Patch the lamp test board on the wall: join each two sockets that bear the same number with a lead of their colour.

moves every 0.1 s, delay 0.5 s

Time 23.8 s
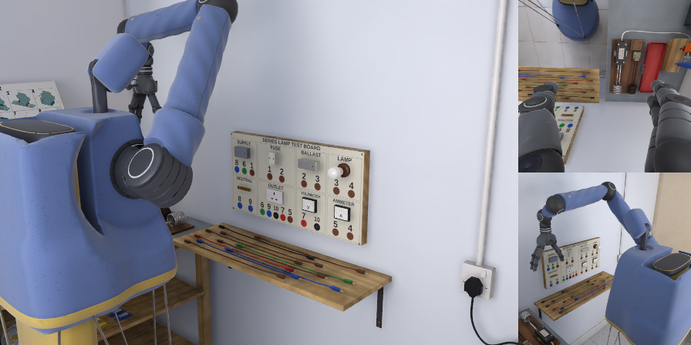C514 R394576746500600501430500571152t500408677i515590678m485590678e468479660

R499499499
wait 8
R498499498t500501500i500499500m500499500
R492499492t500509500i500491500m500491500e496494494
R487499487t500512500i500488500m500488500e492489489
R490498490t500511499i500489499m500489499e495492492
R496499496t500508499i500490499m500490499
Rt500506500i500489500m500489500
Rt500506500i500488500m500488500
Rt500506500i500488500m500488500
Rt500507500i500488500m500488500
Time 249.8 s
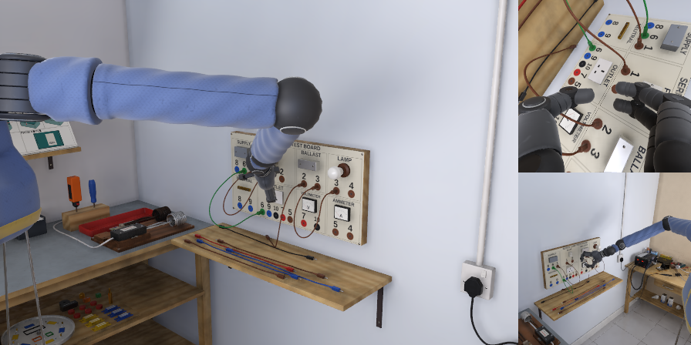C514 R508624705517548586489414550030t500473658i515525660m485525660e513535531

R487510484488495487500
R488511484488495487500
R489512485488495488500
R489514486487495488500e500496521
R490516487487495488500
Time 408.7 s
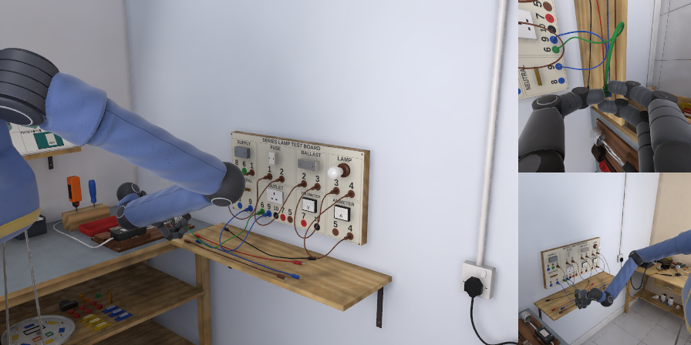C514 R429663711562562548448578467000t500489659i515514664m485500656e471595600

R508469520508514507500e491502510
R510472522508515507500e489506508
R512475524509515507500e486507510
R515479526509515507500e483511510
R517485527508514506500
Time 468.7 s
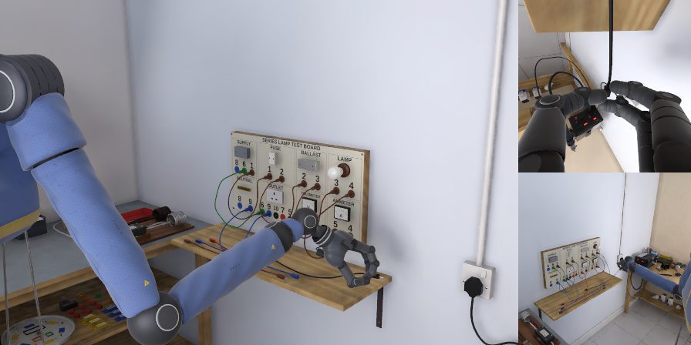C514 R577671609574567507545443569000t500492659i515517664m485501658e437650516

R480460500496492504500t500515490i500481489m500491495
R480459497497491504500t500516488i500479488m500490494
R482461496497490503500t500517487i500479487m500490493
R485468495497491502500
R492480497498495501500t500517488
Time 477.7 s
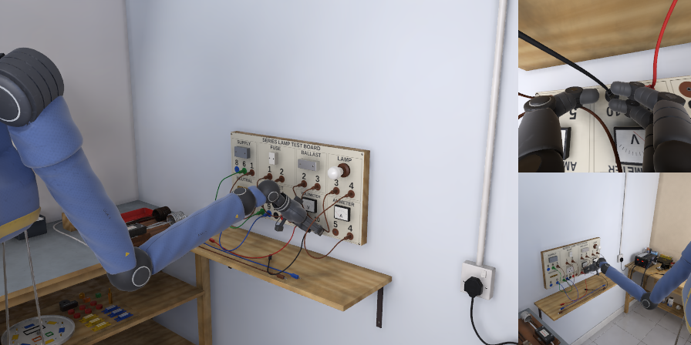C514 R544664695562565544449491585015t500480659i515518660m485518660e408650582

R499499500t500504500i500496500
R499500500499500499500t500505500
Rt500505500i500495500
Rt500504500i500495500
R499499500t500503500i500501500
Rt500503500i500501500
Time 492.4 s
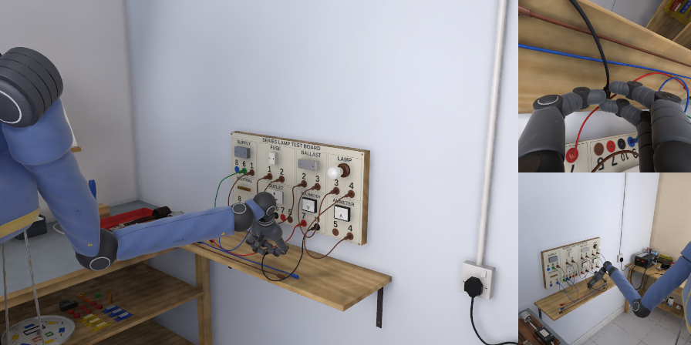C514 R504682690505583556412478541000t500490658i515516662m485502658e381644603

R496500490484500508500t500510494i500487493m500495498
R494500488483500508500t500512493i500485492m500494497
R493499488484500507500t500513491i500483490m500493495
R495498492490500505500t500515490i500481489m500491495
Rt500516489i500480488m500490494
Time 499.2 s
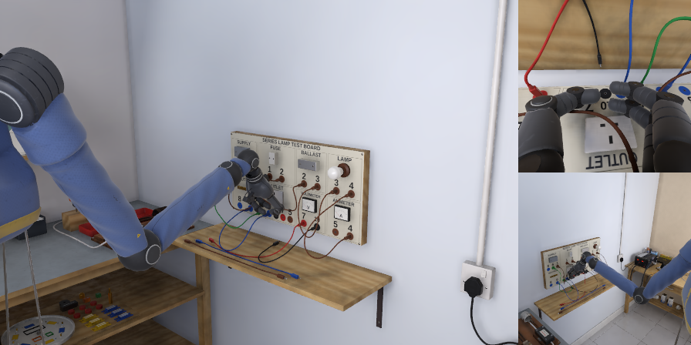C514 R505656725528585545428488568012t500482658i515516660m485517660e412642596

R491498492499500500500
hold
hold
hold
hold
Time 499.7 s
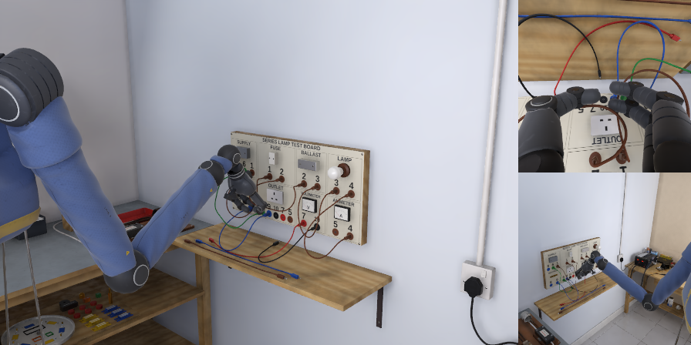C514 R490650708528585545428488568012t500482658i515516660m485517660e406651581

hold
hold
hold
hold
hold
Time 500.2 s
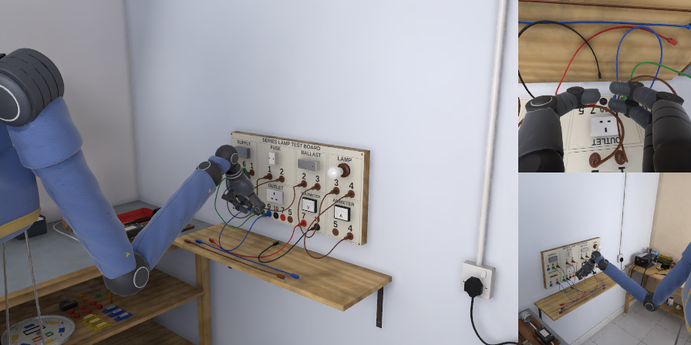C514 R489650707528585544428488568012t500482658i515516660m485517660e406652579

hold
hold
hold
hold
hold
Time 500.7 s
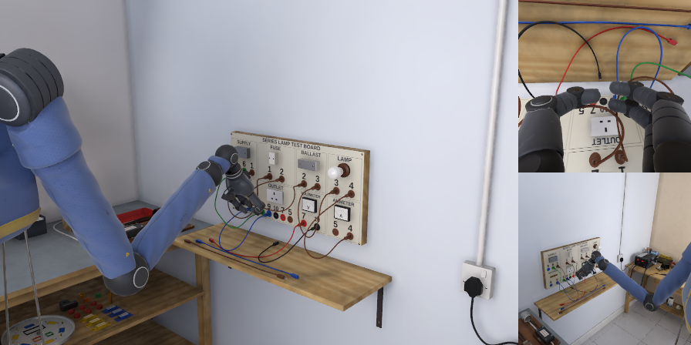C514 R489650707528585544428488568012t500482658i515516660m485517660e406652579

hold
R493506491501498500500t500498500i500502500m500502500
R487516482502496501500
R490528482503495501500
R498538486504494501500
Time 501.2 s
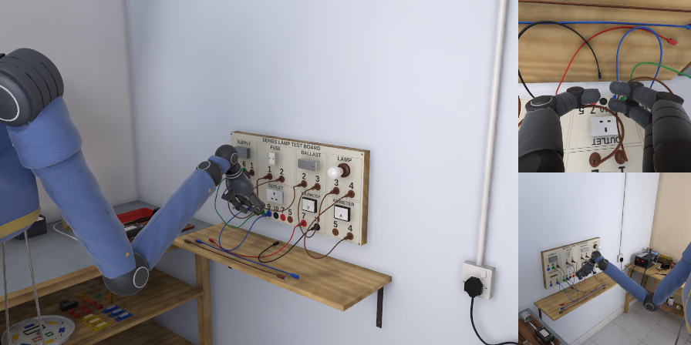C514 R489650707528585544428488568012t500482658i515516660m485517660e406652579

R507543491504493501500e446494528
R513543498504493501500e459486537
R522533511504494501500e488481540
R531520523503495500500
R532507530502497500500
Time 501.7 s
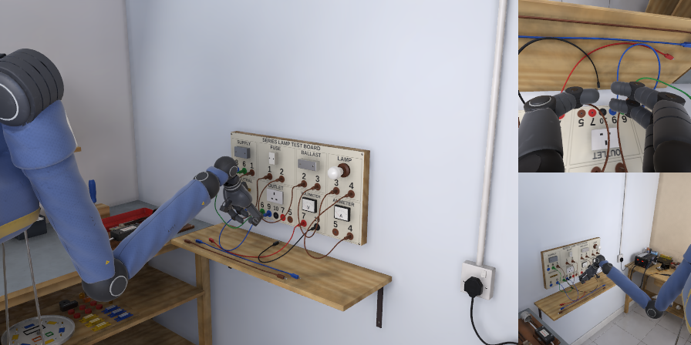C514 R486660701523584549424484563016t500480658i515518660m485518660e393655578

R527500531501499500500
R520496527
R513496522500500499500
R506496512
hold
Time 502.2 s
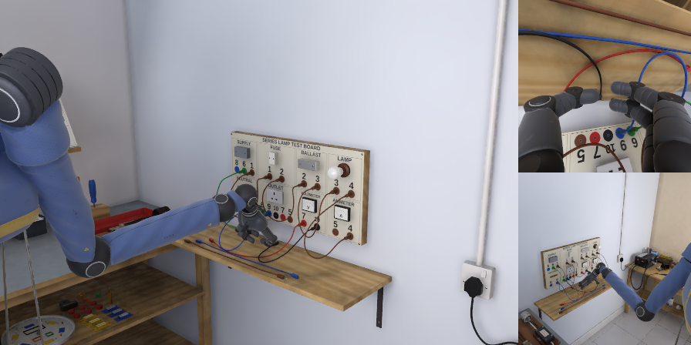C514 R497678707514580558417477551016t500480658i515518660m485518660e377647598

R500497499
hold
hold
hold
hold
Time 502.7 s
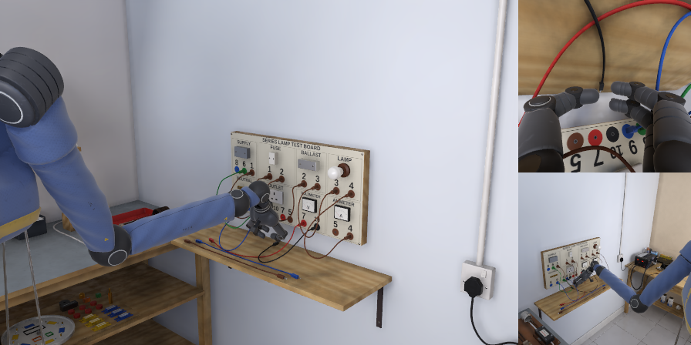C514 R505678719513580558417477550016t500480658i515518660m485519660e390642605

R504506510500502500500
R509513520500504500500e519492507
R510516524499504500500e522490509
R509515523499504500500
R507513515
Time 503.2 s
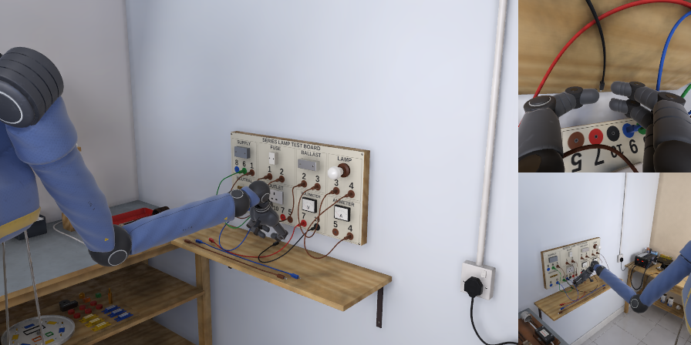C514 R505678719514580558417477551016t500480658i515518660m485519660e390642605

R503512508m500499500
R501508503
R499504500
hold
hold
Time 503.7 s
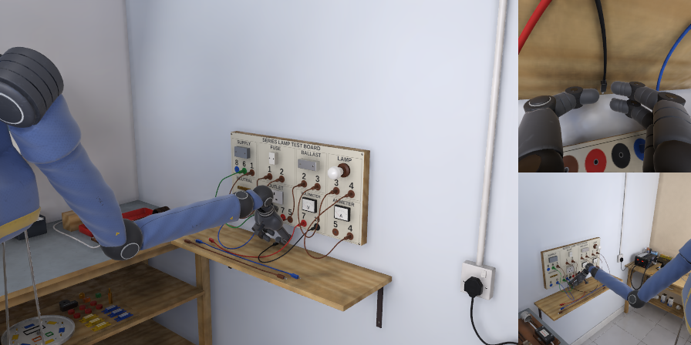C514 R510686729517581557420477556016t500480658i515518660m485519660e397639608

hold
hold
R500498500
Ri500500501
hold
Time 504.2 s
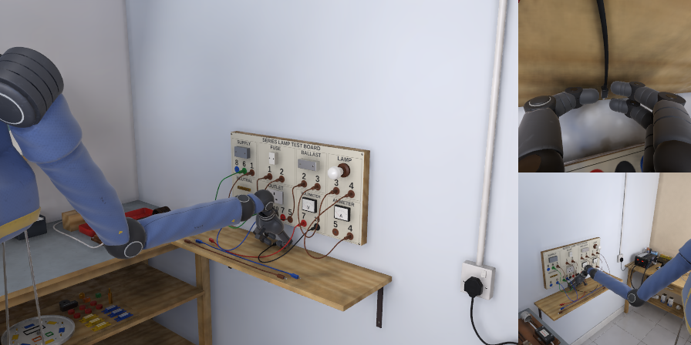C514 R511690731517581556420478556016t500480658i515518660m485519660e400638608

R499500500
R499501500
R499501500
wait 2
R499501499t500504500i500497501m500496500
Rt500505500i500496501m500495500
Rm500495500
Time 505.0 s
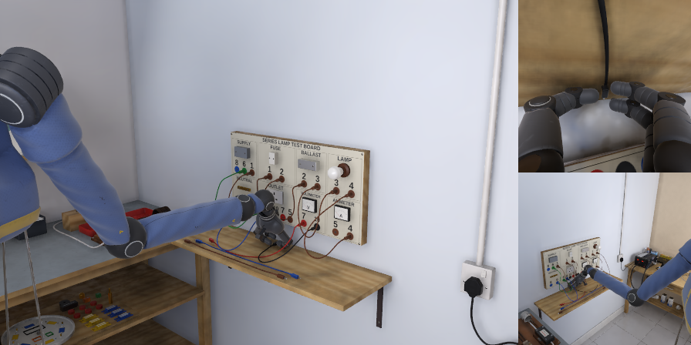C514 R511690731517581556420478556016t500480658i515518660m485519660e400638608

Rt500504500i500496501m500495500
Rt500503500i500495500m500495500
Rt500503500m500495500
Rt500504500i500495500m500495500
Rt500504500
Rt500501499i500499500m500499499
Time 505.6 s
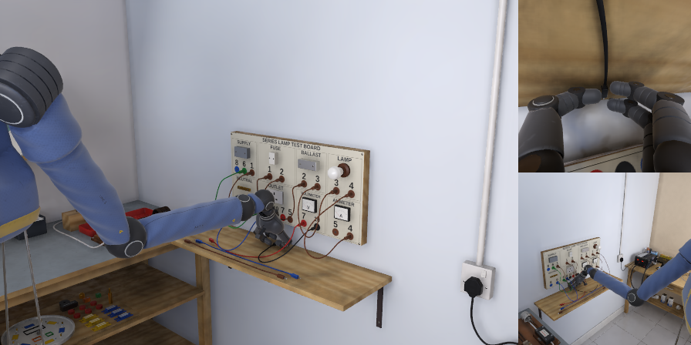C514 R511690731517581556420477556009t500484658i515517660m485514660e400637609

Rt500505496i500495498m500496497
Rt500509493i500491496m500493495
Rt500510493i500489495m500492495
Rt500511493i500487495m500493496
hold
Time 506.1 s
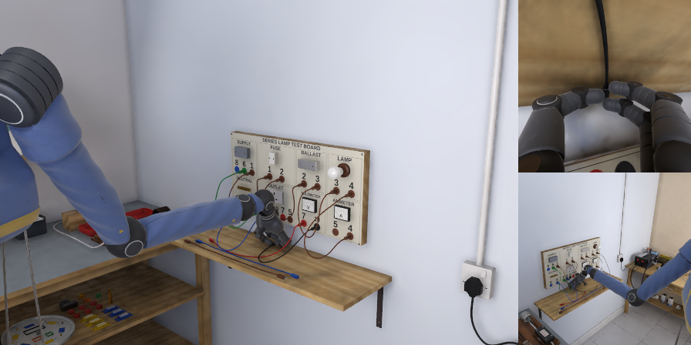C514 R511690731517581556420477556000t500489659i515515660m485507660e400637609

Rm500495498
R498496497
R496490494t500511493i500486495
R490480485t500510494m500496498
R486474478t500507496i500490495m500499499
